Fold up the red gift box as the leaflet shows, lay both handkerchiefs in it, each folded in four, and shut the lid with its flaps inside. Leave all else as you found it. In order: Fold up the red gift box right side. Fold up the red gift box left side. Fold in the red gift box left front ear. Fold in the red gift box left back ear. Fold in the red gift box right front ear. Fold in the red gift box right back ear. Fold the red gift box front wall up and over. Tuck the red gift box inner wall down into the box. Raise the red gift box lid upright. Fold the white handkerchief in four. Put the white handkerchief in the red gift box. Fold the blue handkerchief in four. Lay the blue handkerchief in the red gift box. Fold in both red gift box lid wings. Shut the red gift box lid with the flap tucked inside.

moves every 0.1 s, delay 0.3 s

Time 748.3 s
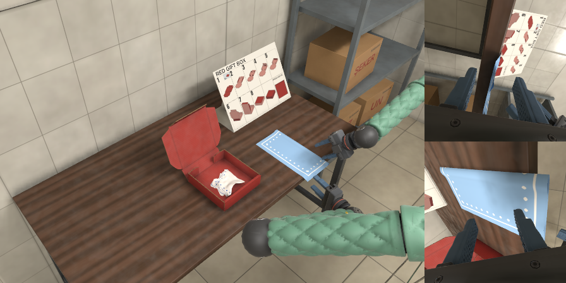C543 R615789546437569537548571448051e749723597 L606806521449500586500400500051e539750414

R515510491511500510500
R512508492511500510500
R510509492511500510500
R506507494510500510500
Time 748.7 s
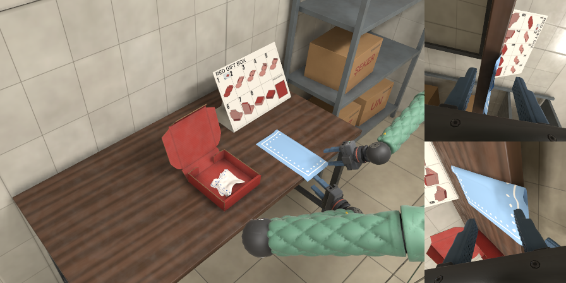C543 R623793542429553546537584460051e755732594 L606806521449500586500400500051e539750414

R504508495511500510500
R503508496510500509500e497516493
R503508495510500508500e496514494
R502508496510500509500e497515494
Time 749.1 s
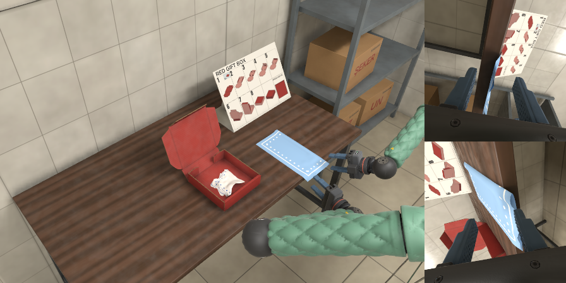C543 R626797540422535553524594474051e759741590 L606806521449500586500400500051e539750414

R502509496509500509500e496515494
R502509498509500508500
R501507498508500507500
R498506499506500505500
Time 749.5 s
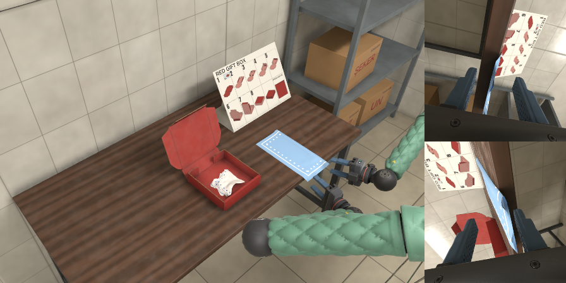C543 R627801538419517556512598487051e759747587 L606806521449500586500400500051e539750414

R496505502504500503500
R494503504502500502500 L497499503
R494503504502500502500 L495498507e499495506
R493501504502500502500 L494498509
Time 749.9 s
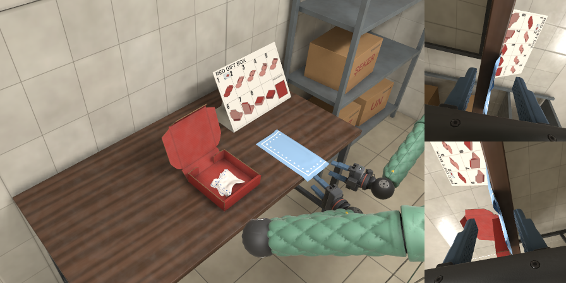C543 R627804538418504557503600497051e757753585 L606806521449500586500400500051e539750414

R493500504 L495498509
R493498504 L495498508
R493498504 L495498507
R492498504e491498502 L496498506
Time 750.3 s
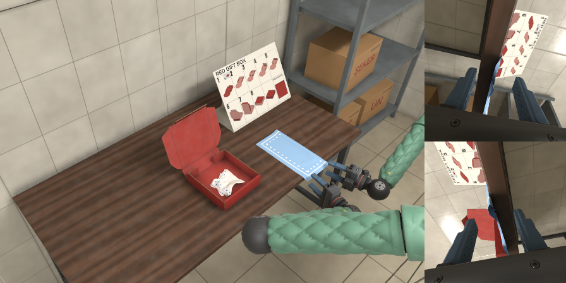C543 R624806541418500557500600500051e756754584 L604806524449500586500400500051e539749415

R492498504e490497502 L496498505
R492498504 L497498504
R493499504 L497498503
R496499502 L499499502
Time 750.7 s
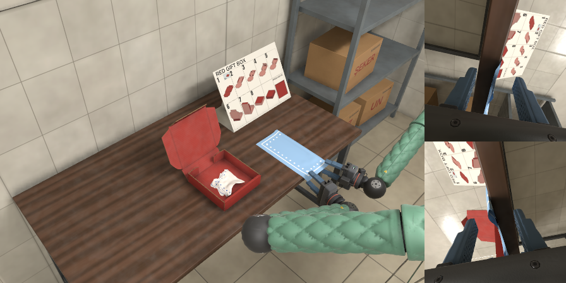C543 R621806543418500557500600500051e754754585 L602806527449500586500400500051e539748416

hold
hold
hold
R500498499501500500486 L500498498500500501486
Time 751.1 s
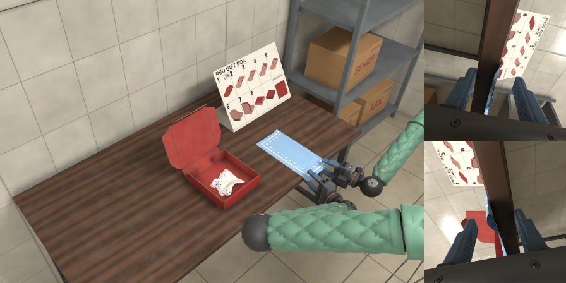C543 R619806544418500557500600500051e752753585 L601806529449500586500400500051e539748417

hold
R500498499 L500498499500500500500
hold
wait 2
R500498499500500500486 L500498498500500500486
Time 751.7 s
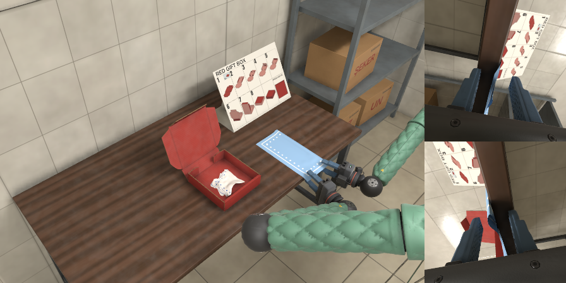C543 R619805545418500557500600500037e752753585 L601806529449500586500400500037e539747417

hold
L500498499
R500498498
R500498498500500500487 L500498499500500500488
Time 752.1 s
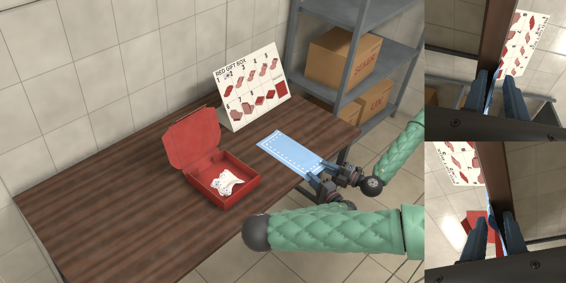C543 R619805545418500557500600500023e752753585 L601805529449500586500400500023e539747417

hold
R500498499
L501498499
R501498499500500500490 L501498499501500500489
hold
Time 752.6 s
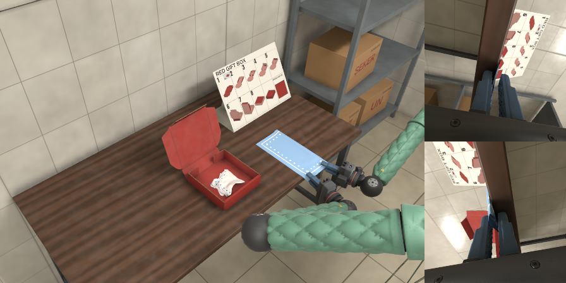C543 R619805544418500557500600500010e752753585 L601805529449500586500400500011e539747417

R500498499 L500498499500500500500
hold
hold
hold
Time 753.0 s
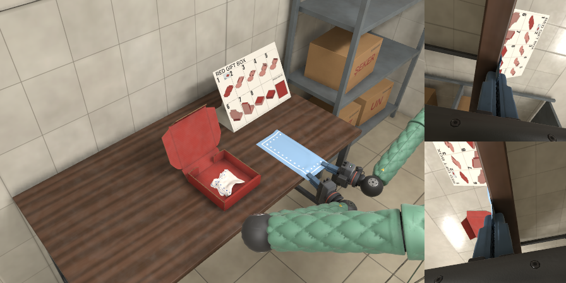C543 R619805544418500557500600500002e752753585 L602805529449500586500400500002e539748417

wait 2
R500496499498500498500 L500496499498500498500e498494502
R500492499496500496500 L499493499496500496500
R499490500494500495500 L499490500494500495500
R499491500494500494500 L499491500494500494500
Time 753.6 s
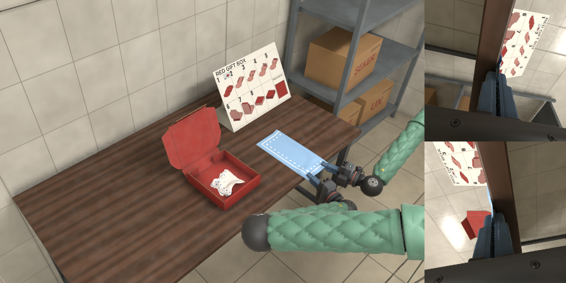C543 R619805544418500557500600500002e752753585 L601805529449500586500400500002e539747417

R498491500494500494500 L498490501494500494500
R497491501493500494500 L497491502493500494500
R496491502492500493500 L497491502492500493500e494485500
R496492503492500492500 L497492503492500492500e493484500
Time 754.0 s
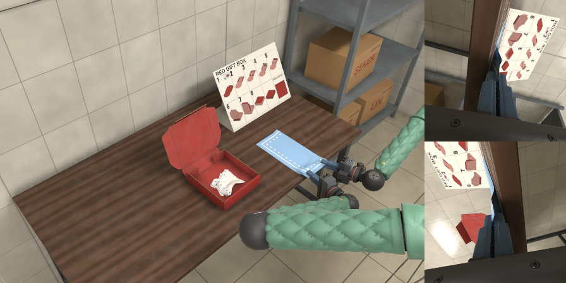C543 R618802545419511557508599492002e754749587 L601802529449511585492401508002e537743416

R496491504492500492500e495483508 L496491505492500492500
R495491505492500492500e495482508 L495492505492500492500
R494491505492500492500e495482508 L494491505492500492500
R494492505491500492500 L494491505491500492500
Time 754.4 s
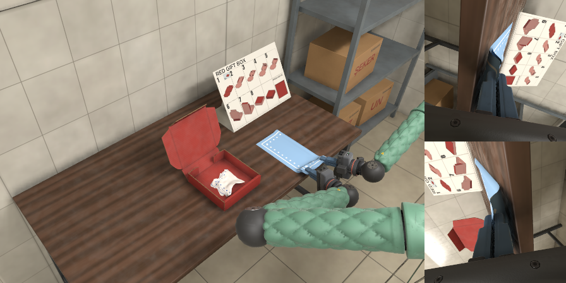C543 R617799546420526555518597481002e754745589 L600799531451526583482403519002e534738415

R493491506491500492500 L494491506491500492500
R494490507491500491500 L494490506491500492500
R494490506491500491500 L494491505491500491500
R494489506490500491500 L494489506490500491500e495477504
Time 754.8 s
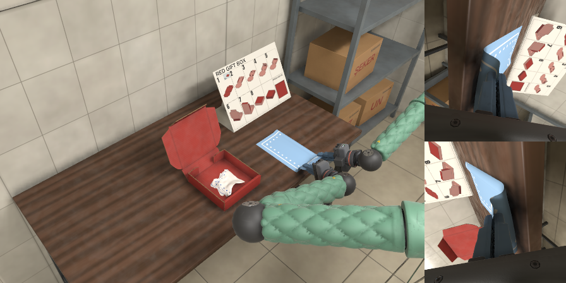C543 R614796549424541551528591469002e753737592 L597796534455541579472409531002e532731414

R494490505490500491500 L494490506490500491500e495477504
R494489506490500491500 L494488506490500491500e496476505
R494489506490500491500 L494490505490500490500e496478503
R494489506490500491500 L494489506490500491500
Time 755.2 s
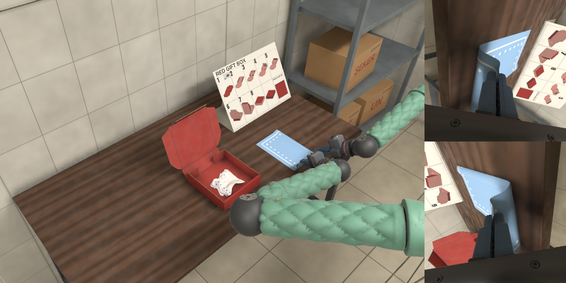C543 R612792552430556544539582457002e751730595 L595792536460556573461418542002e529724414

R493489506490500490500 L493489507490500491500
R493489506490500490500e485477505 L493489506489500490500
R493490506489500490500 L493490506489500490500
R493490507489500490500 L493490507489500490500
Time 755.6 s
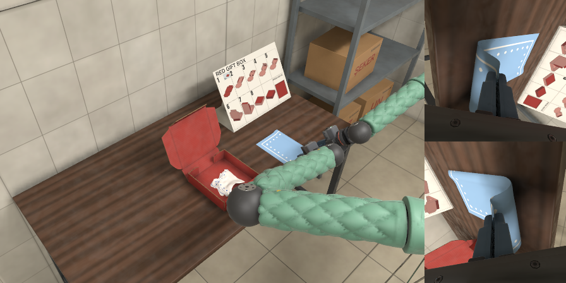C543 R609788555438571535549569447002e749722597 L592788539469571564451431553002e528714416

R493490507489500489500 L494491507489500490500
R493490507489500489500 L493490507489500489500
R493490506489500489500 L493490506489500489500e501484508
R493490506488500489500 L493489507489500489500e503485512
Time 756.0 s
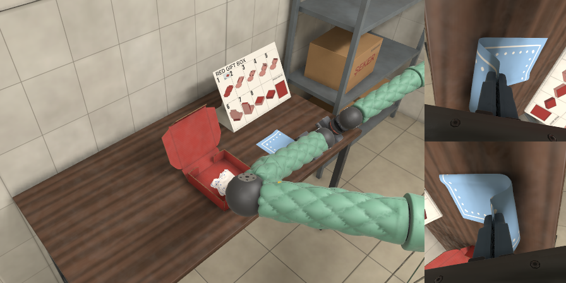C543 R606785558449583524557553437002e745713599 L589785543480583551442447562002e527705418

R493489507488500489500 L493489507488500489500
R493490507488500489500 L492490507488500489500
R492491507489500490500e478493500 L492492507489500489500
R492492507489500490500e479494500 L492492507489500490500
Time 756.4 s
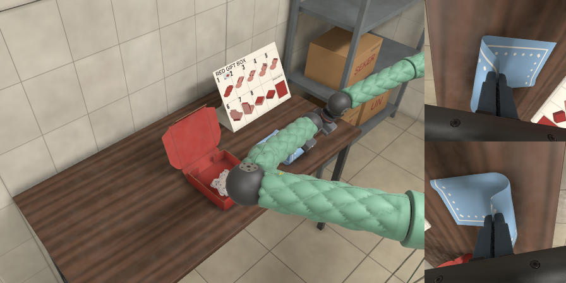C543 R603781562464593509564532430002e740706600 L586781546494593537435468569002e527698420

R492493508489500490500 L493493508489500490500
R492494508489500490500 L492494508490500490500
R492496509490500491500 L492497508490500490500
R491497509491500491500 L491498509491500491500
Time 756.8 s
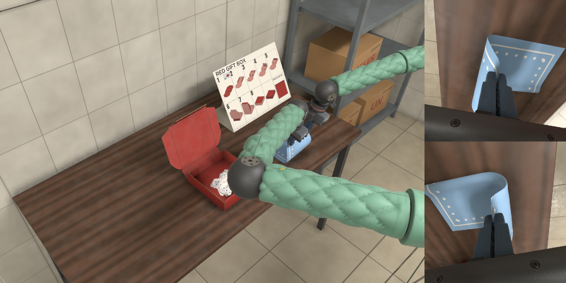C543 R600778565478597493567510427002e734702600 L583778550508597521432490573002e528696424

R490500510491500491500 L491500510491500492500e510510522
R489501510491500491500 L489501511491500492500
R489503511491500492500 L489503511491500492500
R489504511492500493500 L489505511492500493500
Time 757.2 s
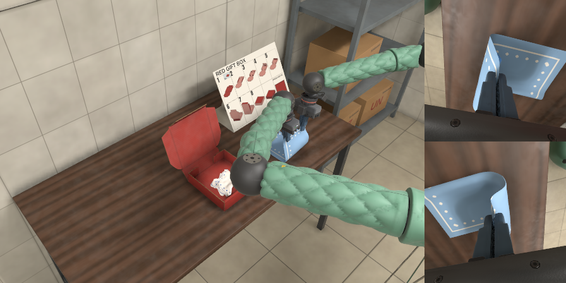C543 R596777570491597479568491427002e726702600 L579778554522597508432509573002e531698430

R489506511493500493500 L490506511492500493500
R489506510494500493500e467509492 L489506511493500493500
R490506511494500494500e469508492 L490506510494500494500
R491505510495500495500 L490506509495500496500
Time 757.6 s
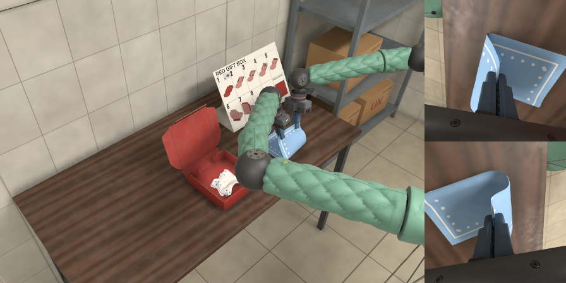C543 R591779575502594467566474429002e717705598 L574780559533594496434526571002e534702437

R491507509496500496500 L491507509495500496500
R491507508496500496500 L491508508496500496500
R492509508496500496500 L492510507496500497500
R492510507497500497500 L492510507497500497500
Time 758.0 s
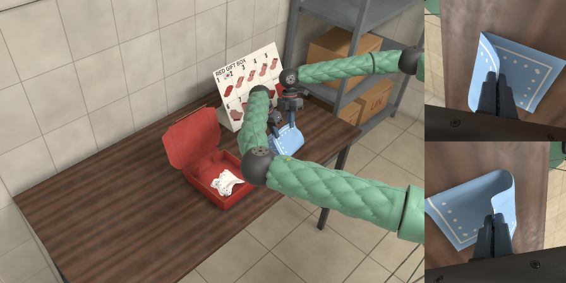C543 R587783580510591459563462432002e708707596 L570783564540591487437537568002e539706445

R493511508498500497500 L493511508497500498500e521513528
R493511507498500498500 L493511507498500498500e520512525
R496506504 L497506504499500499500
hold
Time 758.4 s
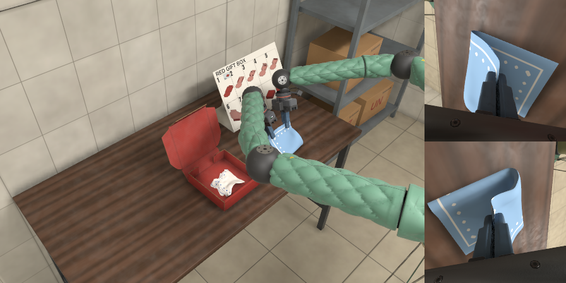C543 R584787584514588454561456434002e701711593 L566788568545588482439544566002e543711452

R500498498500500500500 L500498498500500500500
hold
hold
hold
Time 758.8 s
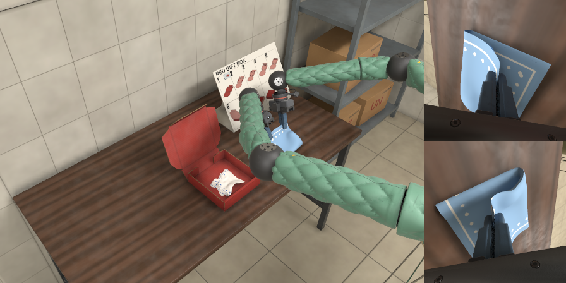C543 R582790586515587453560454435002e697713592 L565790570546587481440546565002e546712455

R497503502499500499500 L498503502499500499500
R495507505499500498500 L495507505
R493510506499500498500 L494510506498500499500
R494509506499500499500 L493510505
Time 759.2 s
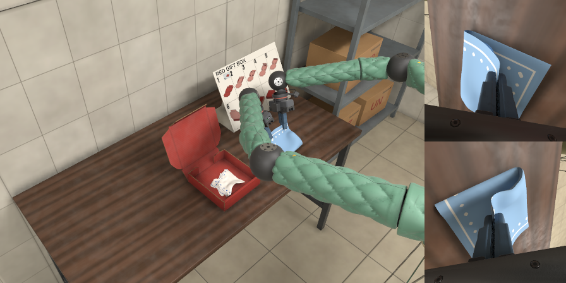C543 R582790585516586452560453435002e697713592 L565791570546586481440547565002e547712456

R494508505499500499500 L495509505499500499500
R495507506499500499500 L494508504499500499500
R494507505499500499500 L495508504499500499500
R495507504 L496507504499500499500
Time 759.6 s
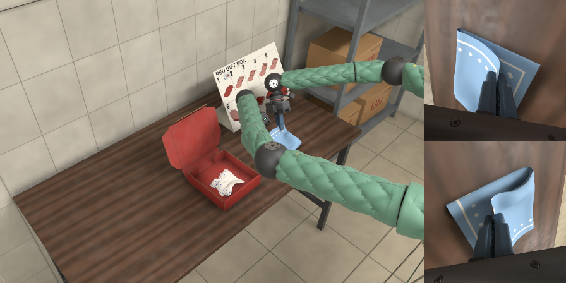C543 R579795588518585450559450437002e692716589 L562795573548585479441549564002e551716460

R496507504500500499500 L496506503499500499500
R496506503499500499500 L497505502
R496505503499500499500 L497505502499500500500
R497504502 L497504501
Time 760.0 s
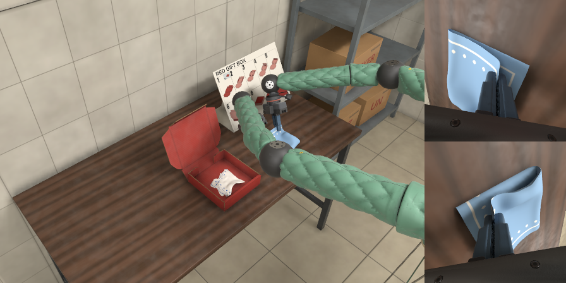C543 R577798591518584449559449437002e687718587 L560799575550584477442552563002e556719465

R499501501 L500502500500500499500
Re481503490 L500499498
L500498497500500500500
hold
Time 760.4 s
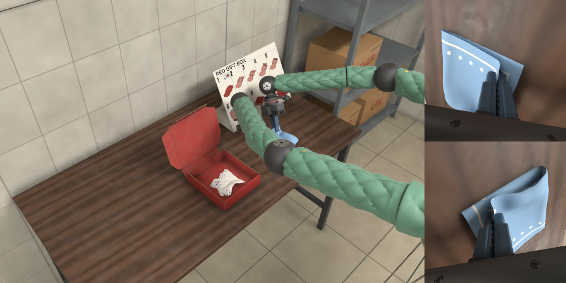C543 R575801593519583448558447438002e683720585 L559802577550583476442553562002e560721469

R500498498
R500498498500500499512 L501498499500500500512
R500498499 L500498499
R500497499500500500516 L500497498500500500510
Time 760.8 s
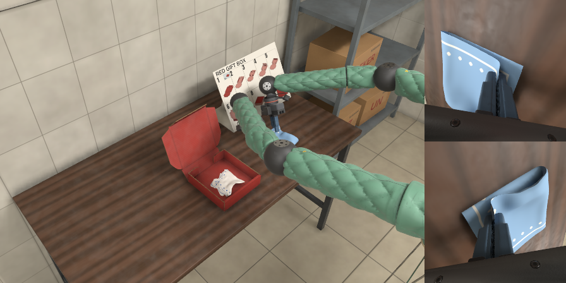C543 R575801593519583448558448438002e683720585 L559802577550583476442553562002e560721469

R500496499 L500496498
R500496499 L500495498
R500496499
L499497498
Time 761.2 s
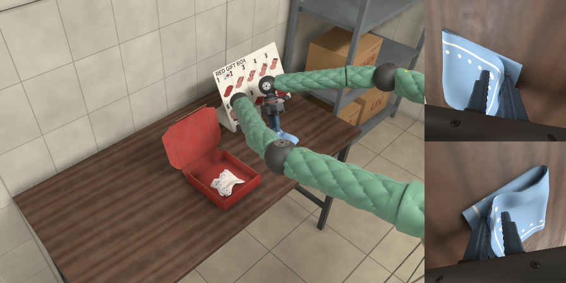C543 R575801593520583448558447438018e682720584 L558801577550583476442553562018e560721469

R500495500 L499496499
R500493502 L498493499
R499490504 L496490500
R498489505500500500503 L494488500500500500503
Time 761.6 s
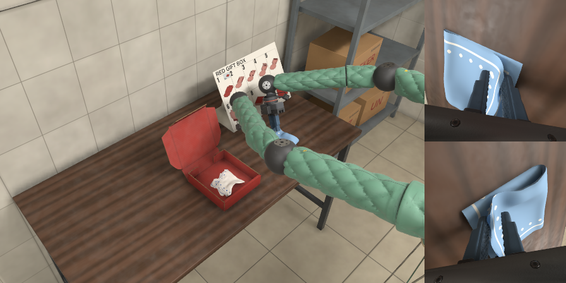C543 R575800593520583448558447438018e682719584 L558800577550583476442553562018e560721470

R497487506 L494487501
R497486507 L493487501
R498489504 L496490500
L498494498
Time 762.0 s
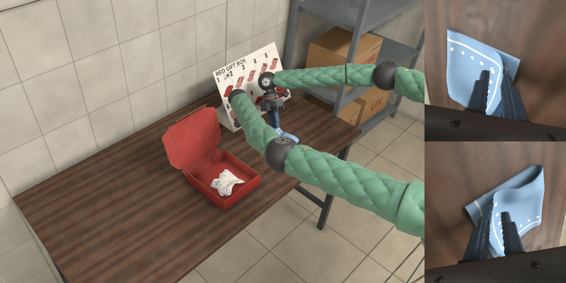C543 R574796596520583448558447438021e681718584 L556797578551583476442553562018e561719471

L500497497
R501498499
hold
hold
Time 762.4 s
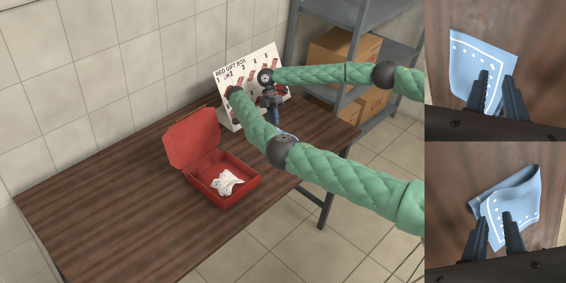C543 R573793597520583448558447438021e680717584 L554794579551583476442553562021e561718472

hold
R507492500503500503503e499497501
R513486501506500506505
R518482502507501508500
R518483500507501508506
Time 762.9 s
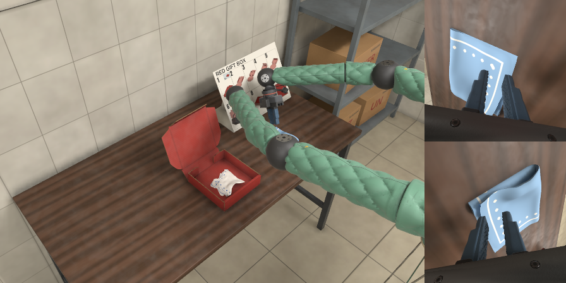C543 R574793598520583448558447438021e680717584 L554794579550583476442553562021e561718472

R518483500508500508500
R517484499508500508503 L500498497501500500504e518503518
R517486497507500508500 L502496498502500503500
R517488495507500508503 L503492498504501505508
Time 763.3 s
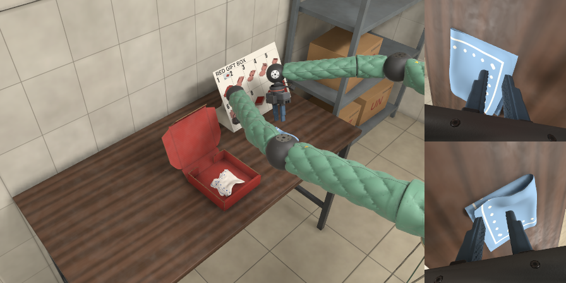C543 R580788598511589455562459433030e695711592 L554794579550583476442553562021e561718472

R515491492508501509500e526496506 L506491497505501506500
R514494490508501509500e524497505 L505492496505501506504
R513496488509500509500e522499504 L506492497505501507500
R513499487509500508504e519502503 L506495498505501507505
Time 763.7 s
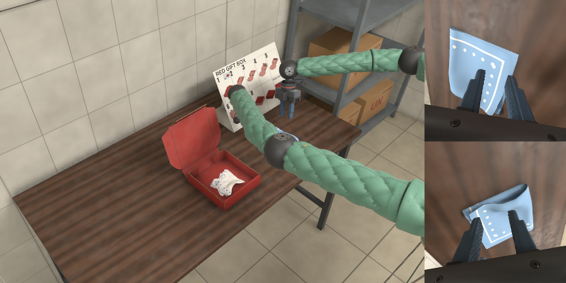C543 R587783598500594465566474430036e711707597 L555793579547585478441549564029e558715469

R513499486509500508500e521502502 L507495498506501507500
R514499485509500508500e520501502 L507496497506501507504
R515499482509500509500 L508496497506501508500
R516499481510500509503 L508498497505501508504
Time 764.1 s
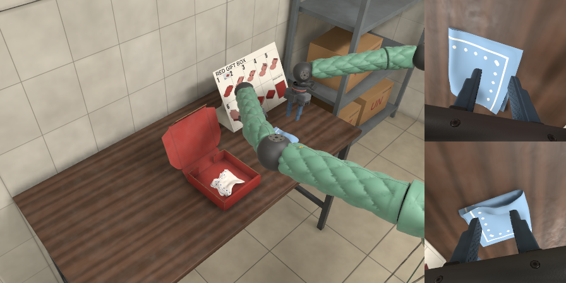C543 R592782594488597478568492427040e724704599 L557790578538591483438539568038e552710464

R516498481510500509500 L509498498505501508500
R516498481510500509500 L509499497505501508500
R516499480509500509500 L509501497504501508500e503496505
R517499480509500509504 L509503497503500508500
